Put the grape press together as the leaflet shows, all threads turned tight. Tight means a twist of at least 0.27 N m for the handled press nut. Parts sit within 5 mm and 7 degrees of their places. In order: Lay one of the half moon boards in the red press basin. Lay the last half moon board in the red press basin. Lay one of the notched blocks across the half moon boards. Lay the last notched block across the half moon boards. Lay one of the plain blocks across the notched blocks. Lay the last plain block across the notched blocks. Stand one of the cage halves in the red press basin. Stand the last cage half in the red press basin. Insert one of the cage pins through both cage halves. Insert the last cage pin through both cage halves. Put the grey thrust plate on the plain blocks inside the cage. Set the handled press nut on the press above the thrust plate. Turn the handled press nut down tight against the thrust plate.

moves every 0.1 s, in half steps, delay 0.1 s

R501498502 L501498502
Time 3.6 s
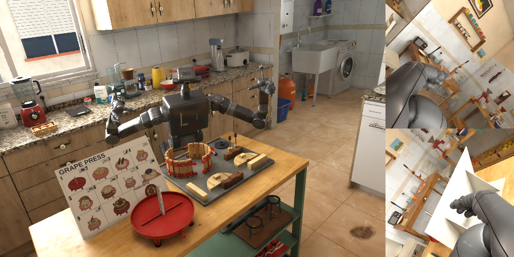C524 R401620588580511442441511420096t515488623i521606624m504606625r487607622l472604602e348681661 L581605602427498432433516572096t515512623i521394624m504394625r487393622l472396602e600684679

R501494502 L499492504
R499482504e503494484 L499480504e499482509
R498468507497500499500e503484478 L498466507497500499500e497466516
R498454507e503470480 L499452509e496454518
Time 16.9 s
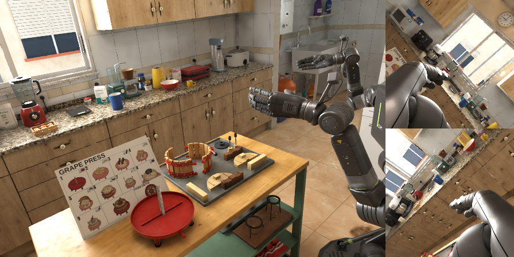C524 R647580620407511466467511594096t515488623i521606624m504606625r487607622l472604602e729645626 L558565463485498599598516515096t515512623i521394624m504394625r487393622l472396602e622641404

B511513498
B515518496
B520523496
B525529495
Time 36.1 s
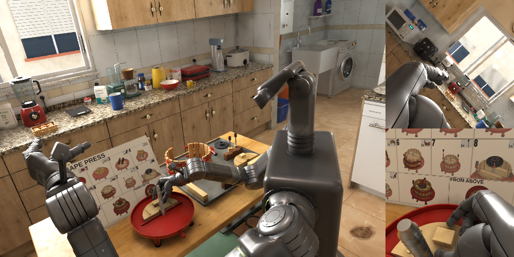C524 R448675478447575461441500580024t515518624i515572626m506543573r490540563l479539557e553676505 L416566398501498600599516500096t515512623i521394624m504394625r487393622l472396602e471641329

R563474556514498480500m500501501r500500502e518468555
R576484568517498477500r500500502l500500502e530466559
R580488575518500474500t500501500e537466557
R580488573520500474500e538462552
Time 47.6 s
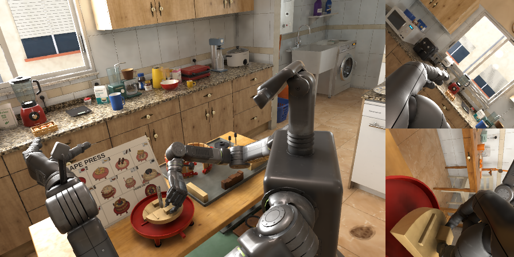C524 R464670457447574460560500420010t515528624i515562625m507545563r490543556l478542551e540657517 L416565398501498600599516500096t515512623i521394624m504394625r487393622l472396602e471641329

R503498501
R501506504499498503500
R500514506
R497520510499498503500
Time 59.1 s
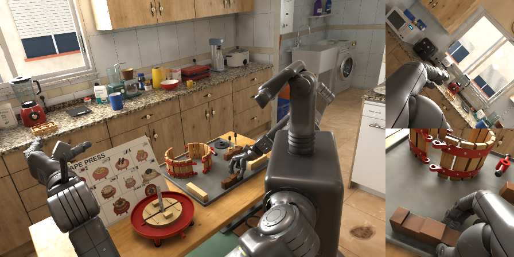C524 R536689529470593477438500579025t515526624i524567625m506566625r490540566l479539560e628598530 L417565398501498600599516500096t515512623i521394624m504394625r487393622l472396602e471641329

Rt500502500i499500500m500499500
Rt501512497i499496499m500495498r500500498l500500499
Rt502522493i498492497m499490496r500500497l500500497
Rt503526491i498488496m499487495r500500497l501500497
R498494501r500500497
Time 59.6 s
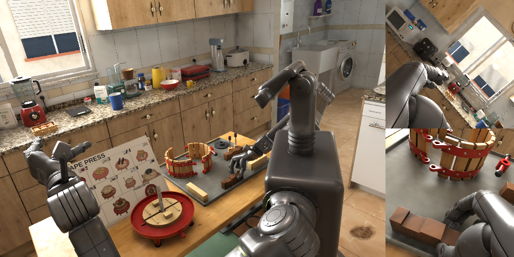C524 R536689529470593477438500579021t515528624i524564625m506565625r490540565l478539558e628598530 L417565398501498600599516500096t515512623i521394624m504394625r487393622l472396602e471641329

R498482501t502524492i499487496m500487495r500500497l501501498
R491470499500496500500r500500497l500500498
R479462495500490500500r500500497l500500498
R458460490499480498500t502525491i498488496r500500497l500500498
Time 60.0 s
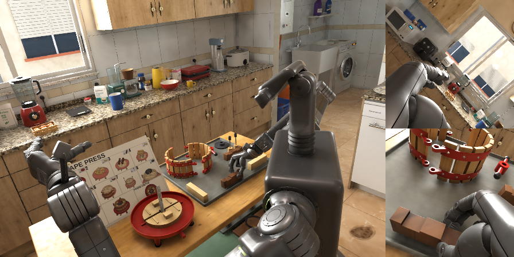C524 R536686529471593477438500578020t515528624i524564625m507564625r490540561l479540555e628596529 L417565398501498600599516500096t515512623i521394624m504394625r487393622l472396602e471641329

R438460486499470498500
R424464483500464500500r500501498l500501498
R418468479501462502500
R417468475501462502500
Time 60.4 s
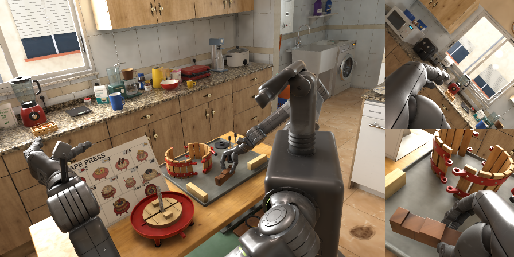C524 R527679527476593473426501568020t515529624i524564625m507564625r490540559l479540553e622593533 L417565398501498600599516500096t515512623i521394624m504394625r487393622l472396602e471641329

R420468472500462500500r499501499l500501499
R421468469500462500500
R421472465498460501500
R423474462499460503500r500501499l500500499
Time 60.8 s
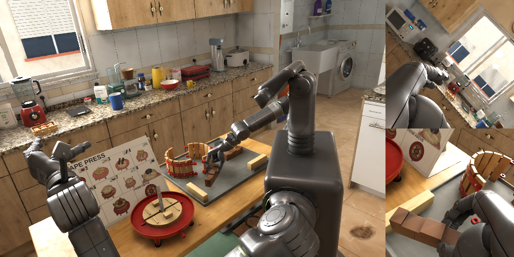C524 R509673520485593467410501543020t515529624i524564625m507564625r490541557l478541552e612603540 L417565398501498600599516500096t515512623i521394624m504394625r487393622l472396602e471641329

R424476461501460502500
R426478461501462502500
R426480454501462502500e401588502
R427482452500462500500e394568496
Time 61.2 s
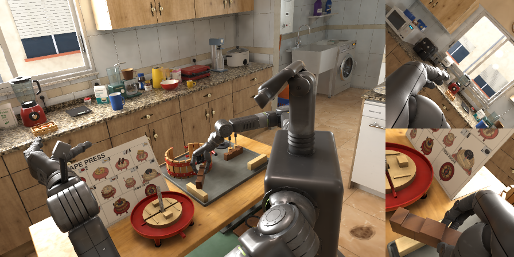C524 R495669513493593463402500519020t515529624i524564625m507564625r490542556l478542551e597626543 L417565398501499600599516500096t515512623i521394624m504394625r487393622l472396602e471641329

R429484451500460500500
R433486450500462500500
R434490445501462502500
R437490442501462502500
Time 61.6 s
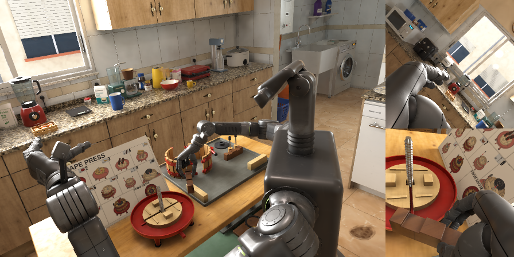C524 R481666504504593462400501491020t515529624i524564625m507564625r490542556l478541551e575638541 L416565398500498600599516500096t515512623i521394624m504394625r487393622l472396602e471641329

R441492443500462500500
R440492441500462500500
R442494440501462502500
R449496442501464502500
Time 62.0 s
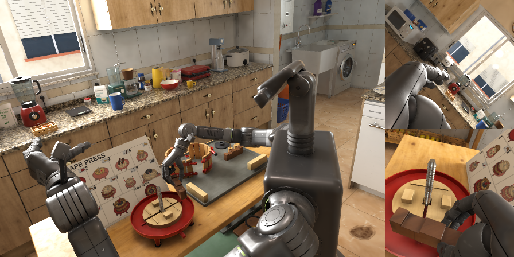C524 R468664492514593465407501464020t515529624i524564625m507564625r490542556l478541551e553642534 L416565398501498600599516500096t515512623i521394624m504394625r487393622l472396602e471641329

R460498448500470500500
R471500461500478500500
R482498473500484500500
R489498483
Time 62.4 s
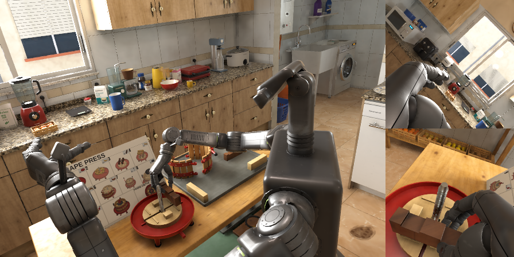C524 R458664480522593470419501442020t515529624i524564625m507564625r490542556l478541551e538642526 L416566398501498600599516500096t515512623i521394624m504394625r487393622l472396602e471641329

R497498492500496500500
hold
hold
hold
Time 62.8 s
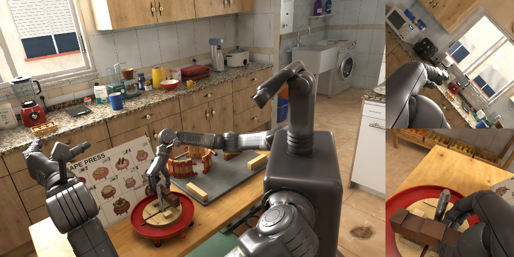C524 R456665478524593471421501438020t515529624i524564625m507564625r490542556l478541551e535642523 L416565398501498600599516500096t515512623i521394624m504394625r487393622l472396602e471641329

hold
hold
hold
R503496503
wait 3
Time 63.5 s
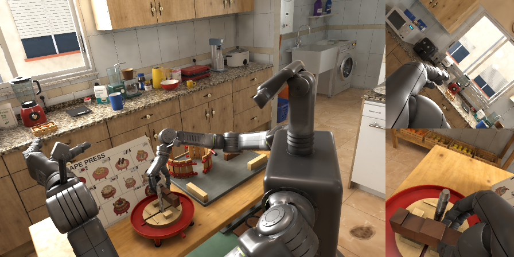C524 R456664478524593471421501438020t515529624i524564625m507564625r490542556l478541551e535641524 L416565398501498600599516500096t515512623i521394624m504394625r487393622l472396602e471641329

R501508497498502501500
R501518496496506501500
R501526496496506501500
R501528497496504501500
R501526497
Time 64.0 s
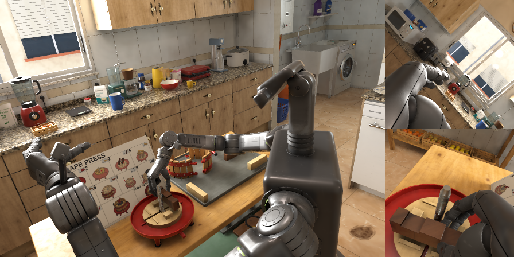C524 R456667477523592469420500440020t515529624i524564625m507564625r490542556l478541551e536644523 L416565398501498600599516500096t515512623i521394624m504394625r487393622l472396602e471641329

R502522499
R502514499
R502508499
R502502499
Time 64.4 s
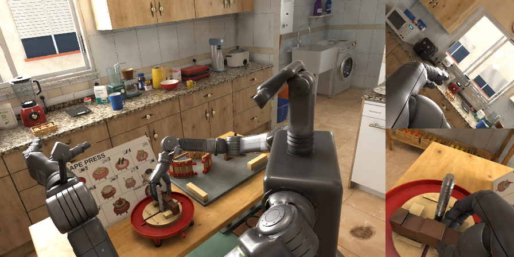C524 R456673477522592468419499441020t515529624i524564625m507564625r490542556l478541551e537646523 L416565398501498600599516500096t515512623i521394624m504394625r487393622l472396602e471641329

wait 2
Rt502519494i499491497m499490496r500501500
Rt500506499i500497500m500496499r500501500
Rt500499500i500501500m500501500r500499500
Rt500499500i500501500r500499500
R503500501t500499500i500502500m500502500
Rt500498500i500502500m500502500
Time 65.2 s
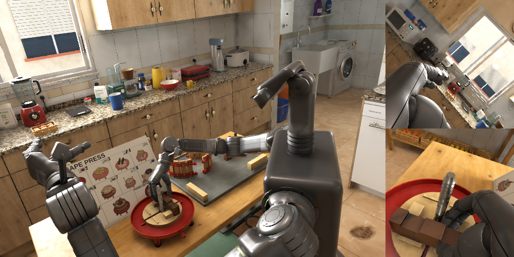C524 R456673477522592468419499441024t515526624i524565625m507566626r490542556l478541551e537647523 L416565398501498600599516500096t515512623i521394624m504394625r487393622l472396602e471641329

Rt500495500i500505500m500506500r500500501l500499501
Rr500498503
Rt500497500i499504500r500499506l501498505
Rl501499504
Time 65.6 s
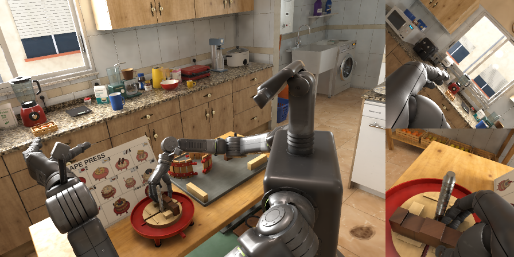C524 R456674477522592468419499441033t515522624i524570625m507571626r490541557l478541552e538647523 L416565398501498600599516500096t515512623i521394624m504394625r487393622l472396602e471641329

R503494501r500500503
R503480501t500501500r500500502l500500504
R506464504501502502500r500500502
R519452519506508504500r500500502l500500503
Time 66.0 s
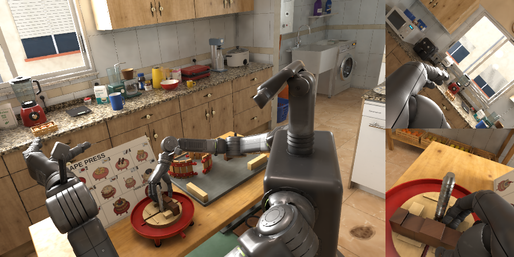C524 R456672477522592468419499441035t515522624i523571626m507572626r490540562l478539556e537646523 L416565398501498600599516500096t515512623i521394624m504394625r487393622l472396602e471641329

R535452538511516507500r500500502e545476543
R551458558516524509500r500500502
R559468570519530510500
R563480575521532512500
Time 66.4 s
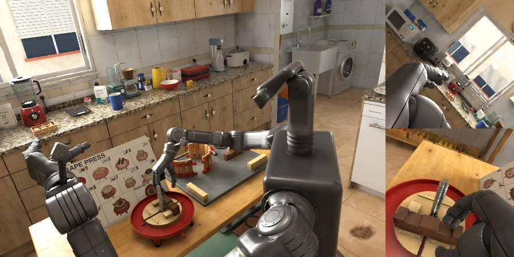C524 R461664484515595472413499450034t515523624i523572626m507572626r490540565l478539559e546642530 L416566398501498600599516500096t515512623i521394624m504394625r487393622l472396602e471641329

R563490575522532509500
R562496571524532506500
R563496573524532506500
R563496573525532504500
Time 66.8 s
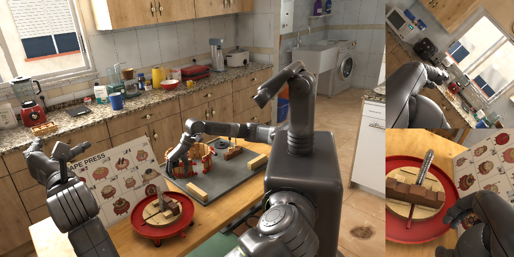C524 R473661500503599486404499471034t515523624i523572626m507572626r490541566l478539559e565637539 L416565398501498600599516500096t515512623i521394624m504394625r487393622l472396602e471641329

R561496574525532504500
R560494572524532502500
R560496572525532499500
R559496570525532498500
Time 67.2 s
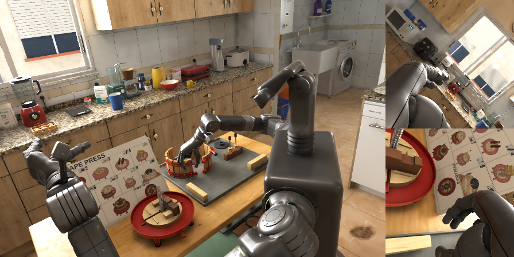C524 R485661516498600503400498494034t515523624i523572626m507572626r490541566l478539559e582630543 L416565398501498600599516500096t515512623i521394624m504394625r487393622l472396602e471641329

R558498573525532498500
R558496573525532498500
R558496573526532495500
R558496573525532493500
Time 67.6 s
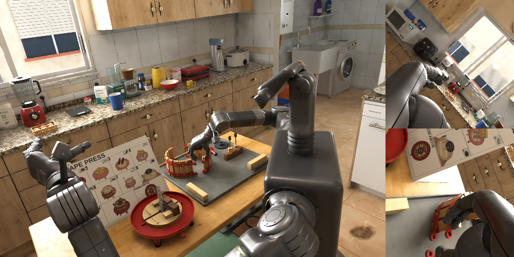C524 R497660532502598520401499516034t515523624i523572626m507572626r490541566l478539559e594622544 L416565398501498600599516500096t515512623i521394624m504394625r487393622l472396602e471641329

R556498573524532491500
R556498573522532490500
R556502573523534487500
R554508574523532487500
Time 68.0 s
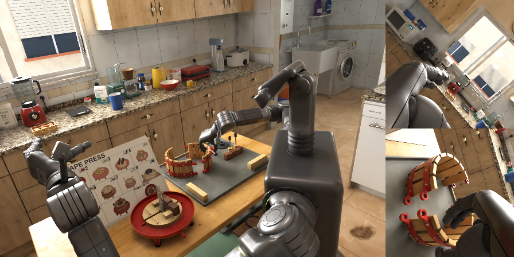C524 R508660546512594533406499535034t515523624i523572626m507572626r490541566l478539559e601617543 L416565398501498600599516500096t515512623i521394624m504394625r487393622l472396602e471641329

R554518574523532487500
R555530576521532486500
R555544576520534484500
R554560572517532483500
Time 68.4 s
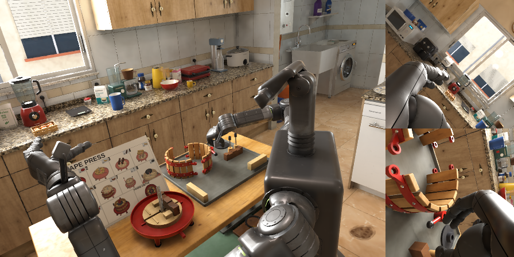C524 R519662562528586543417499556034t515523624i523572626m507572626r490541566l478539559e604615542 L416565398501498600599516500096t515512623i521394624m504394625r487393622l472396602e471641329

R550570567517530483500
R543566559514524486500
R534556547512520487500
R525538534509514490500
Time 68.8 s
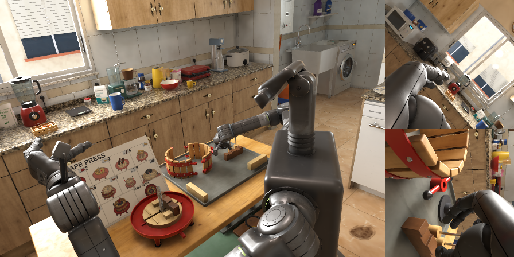C524 R531675577547576544432500573034t515523624i523572626m507572626r490541566l478539559e601620543 L416565398501498600599516500096t515512623i521394624m504394625r487393622l472396602e471641329

R516526522506510494500
R509512512
hold
R499498498500500500500
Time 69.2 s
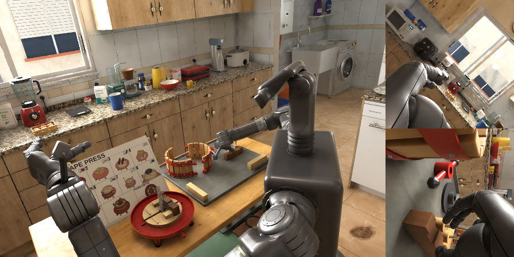C524 R536682584556571543439500579034t515523624i523572626m507572626r490541566l478539559e599624543 L416565398501499600599516500096t515512623i521394624m504394625r487393622l472396602e471641329

hold
R499498498
R499506498
R499516498500502500500
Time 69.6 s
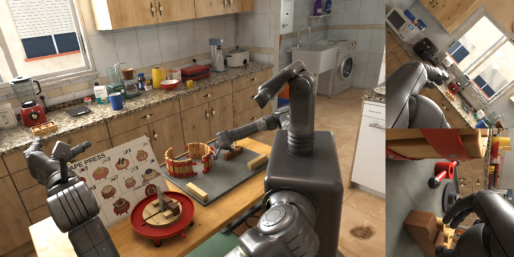C524 R536682584556571543439500579034t515523624i523572626m507572626r490541566l478539559e599624543 L416565398501498600599516500096t515512623i521394624m504394625r487393622l472396602e471641329

R499526496e492508501
R499528498
R497522499
R499516498
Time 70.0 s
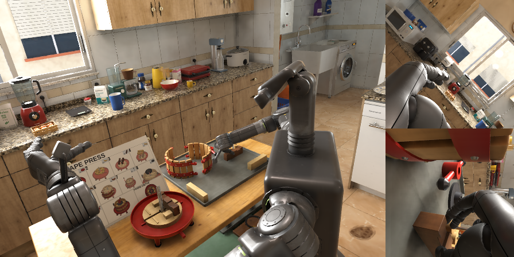C524 R535687584556571543440500580034t515523624i523572626m507572626r490541566l478539559e598626543 L416565398501498600599516500096t515512623i521394624m504394625r487393622l472396602e471641329

hold
R501500497
hold
hold
R500498500
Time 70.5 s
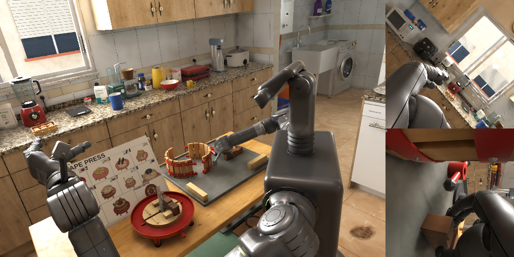C524 R535690584556571543440500580034t515523624i523572626m507572626r490541566l478539559e597627542 L416565398501498600599516500096t515512623i521394624m504394625r487393622l472396602e471641329

hold
Rt500505500i500495500m499494500
hold
Rt500505500i500494500m500494500
Rt500505500i500494500m500494500
Rt500499500i500494500m500497500
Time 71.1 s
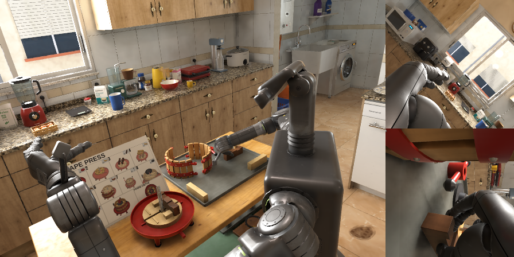C524 R535690584556571543440500580025t515527624i523567626m506566626r490541566l478539559e597627543 L416565398501498600599516500096t515512623i521394624m504394625r487393622l472396602e471641329

Rt500505499i500498499m500497499
Rt501516496i499495498m500494497r500500498l501500498
Rt503526491i499491496m500490495r500500497
R501492497t503527490i498489496m499489494l501500497
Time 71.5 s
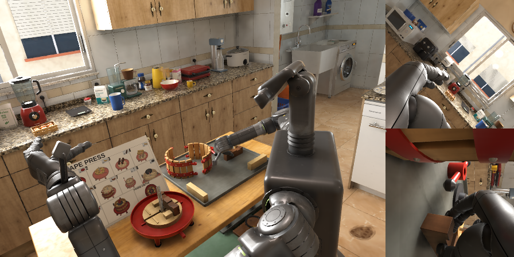C524 R535690584556571543440500580022t515528625i524564625m507564626r490541565l479539558e597627542 L416565398501498600599516500096t515512623i521394624m504394625r487393622l472396602e471641329

R501480497i498487496m499487495r500500497
R499464496i498486496r500500497l500500498
R495446491500498500500t502524492m499486495l500500498
R486434473500492500500m499486494r500500497l500501498
